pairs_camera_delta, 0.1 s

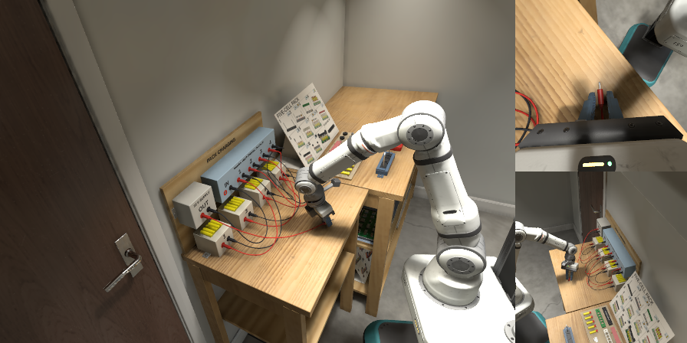R 249 179 1143, 42 67 62, 41 47 -78, 21. Base. Camera 821, -12 -83 -55

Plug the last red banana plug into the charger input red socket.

position x=+0 y=+0 z=+1 rotation rx=+0.0 ry=+0.2 rz=+0.2 | base forward=+0 left=+0 turn_left=+0.0
